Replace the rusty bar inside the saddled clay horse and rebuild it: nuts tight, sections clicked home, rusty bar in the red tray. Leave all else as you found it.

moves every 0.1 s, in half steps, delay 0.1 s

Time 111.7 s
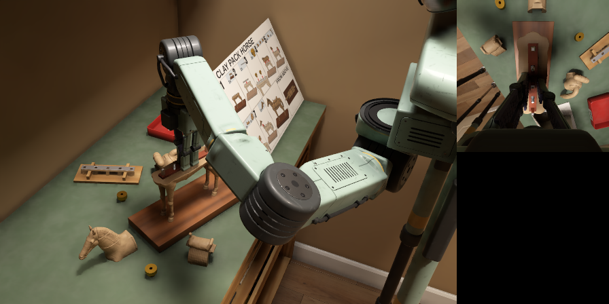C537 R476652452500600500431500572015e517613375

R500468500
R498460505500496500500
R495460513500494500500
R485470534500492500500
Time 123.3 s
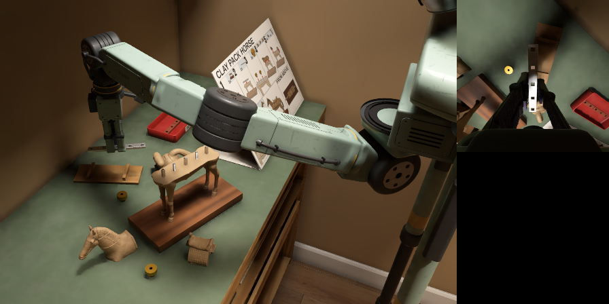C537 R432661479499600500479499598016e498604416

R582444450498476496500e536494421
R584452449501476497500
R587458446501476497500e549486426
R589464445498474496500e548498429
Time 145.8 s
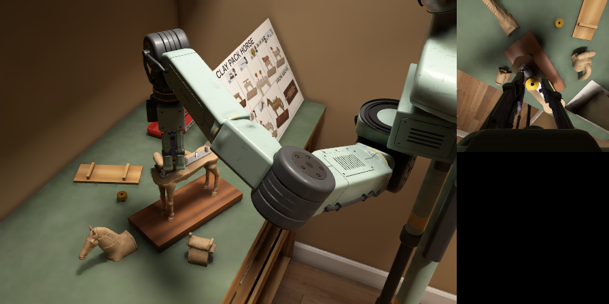C537 R470647447500600500474500597032e521605375

R499500498500384500500e509486500
R499498498500382500500e501500497
R500498500500382500500e503500496
R500500500500382500500e500502500
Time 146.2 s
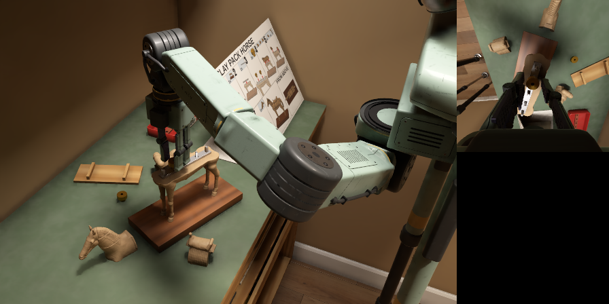C537 R470647447500600500409500541032e523601376

R500500500500380500500e500502500
R500500500500384500500e502496499
R500500500500384500500e499502498
R502500499500382500500e503496501
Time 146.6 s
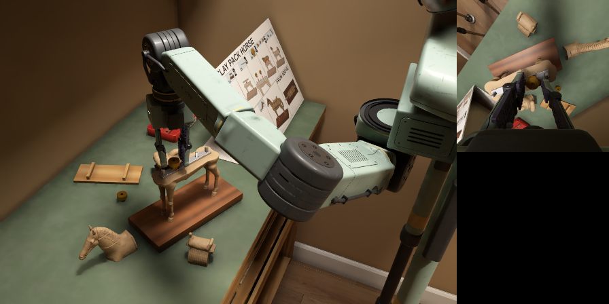C537 R470647446500600500411500454032e524601376

R500500500500382500500e500502500
R500500500498382501500e500500500
R500500500500384500500e501498502
R502500499500382500500e500500500
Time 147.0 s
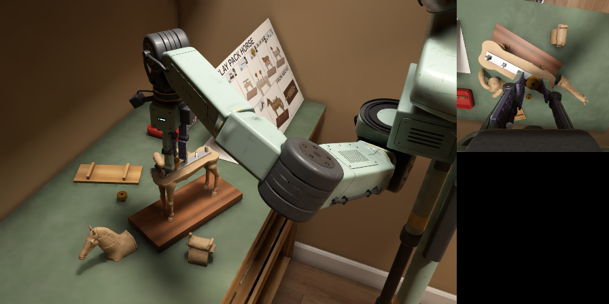C537 R470647447500600500481500402032e524601375

R502500499500382500500e503494501
R500500500500384500500e498500501
R500500500499380498500e494508501
R500500500499380498500e498502501
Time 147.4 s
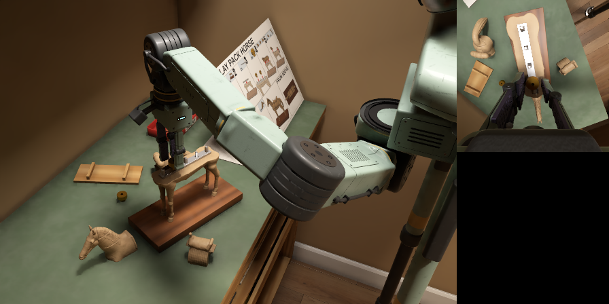C537 R470647446500600500565500424032e524601375

R501500502500384500500e498502501
R501498502500384500500e503494501
R498500501500408500484
R500500500500454500500
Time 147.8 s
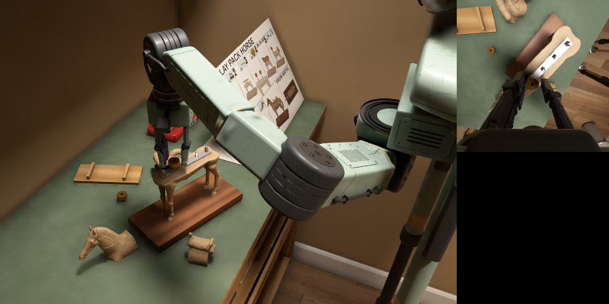C537 R470647447500600500600500500032e524601376

hold
hold
hold
hold
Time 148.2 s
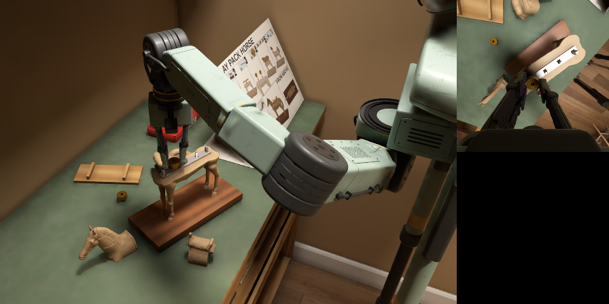C537 R470647447500600500599500512024e525599376

hold
R500500500500500500490
R500500500500528500500
R500500500500576500500
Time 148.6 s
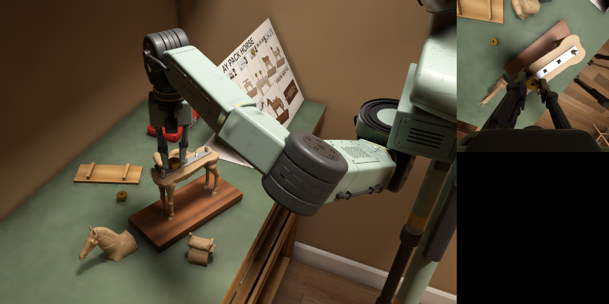C537 R470647447500600500600500509023e525599376

R500500500500606500500
R500500500500616500500e475550494
R500500500500618500500
R500500500500618500500e491518500
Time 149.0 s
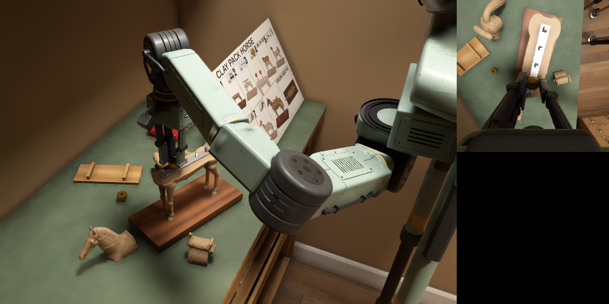C537 R470647447500600500577500436023e521607375

R500500500502620499500e498504501
R498500501502616499500e502498499
R498500501502618499500e498502501
R498500501501616502500e502500499
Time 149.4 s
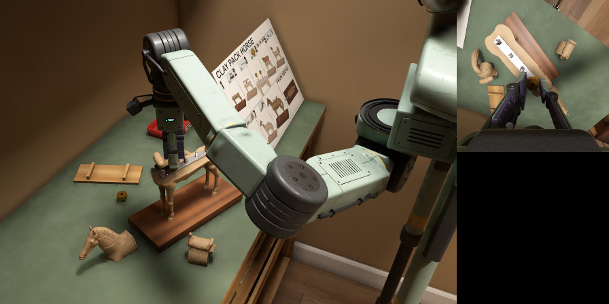C537 R470647446500600500496500400023e519609375

R498500501503616501500e504496498
R499500503502618499500e500500500
R499500503502618499500e498502501
R499500503502620499500e496504502
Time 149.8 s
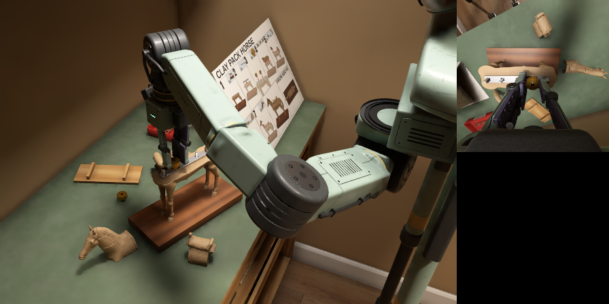C537 R470647446500600499421500439023e520609375

R499500503502620499500e499504498
R499500503502618499500e496504502
R500500504502618499500e504496498
R502500504502618499500e498502501
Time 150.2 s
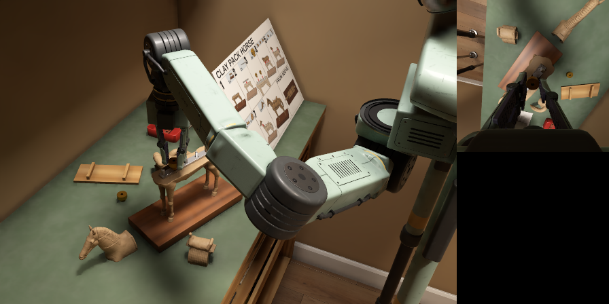C537 R470647446499600499403500526023e519610375

R502500504502616499500e500500500
R502500504501620497500e498502501
R502500504501618497500e501496502
R502500504501620497500e499504498
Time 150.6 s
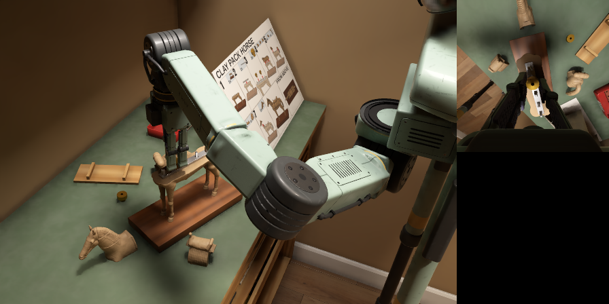C537 R470647446499600500460500591023e519610375

R503500501500616500500e500498500
R503500501500616500500e496508500
R503500501500592500515
R503500501500542500509
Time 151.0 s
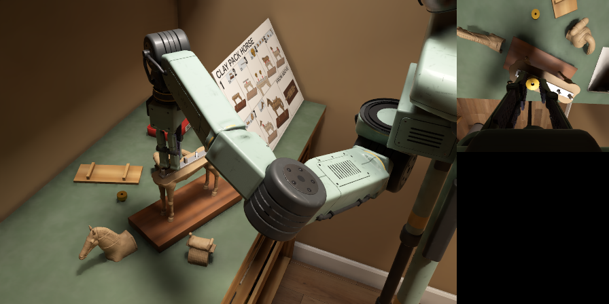C537 R470647447499600500544500590023e519610375

R501500502500510500500
hold
R500500500499472498500
R500500500499426498500
